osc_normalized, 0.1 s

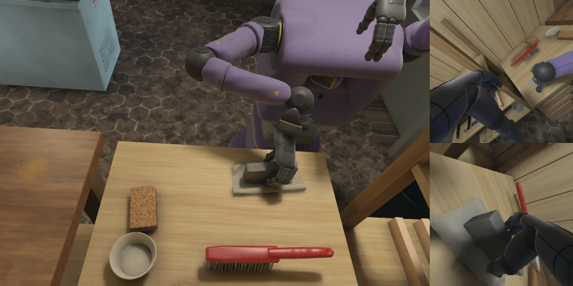R 592 -251 38, 6 -41 -91, 99 14 0, 54, tips 17 5 106, 26 75 106, 7 75 106. L 407 -72 333, 0 0 -100, -100 0 0, 83, tips 17 11 104, 26 -92 107, 7 -92 107. Camera 1003 -446 694, -60 5 -80, -2 100 7

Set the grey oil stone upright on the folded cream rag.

[0.001, -0.002, 0.065, 0.000, 0.000, 0.000, -0.32, 0.000, 0.000, 0.000, 0.000, 0.000, 0.000, 0.000, 0.000, 0.000, 0.000, 0.000, 0.000, 0.000, 0.000, 0.000, -1.00, 0.000, 0.000, 0.000, 0.000, 0.000, 0.000, 0.000, 0.000, 0.000]
